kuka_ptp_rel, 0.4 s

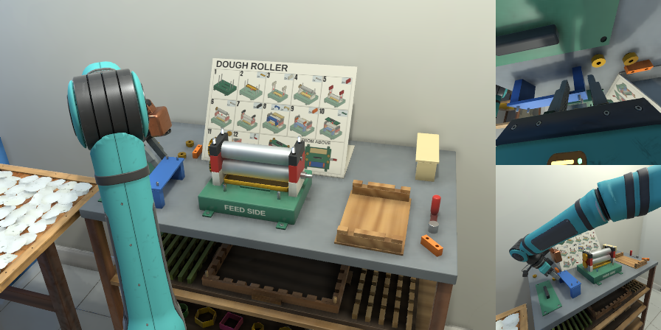R joints -17 11 102 -29 88 130, 680 75 51, -16 -55 -82, 96 -28 0, 36. Base. Camera -545 -185 737, 86 1 -50, -2 -100 -5

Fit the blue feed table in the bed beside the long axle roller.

PTP_REL {A1 0.75, A2 0.02, A3 1.51, A4 -0.33, A5 -1.67, A6 0.15}
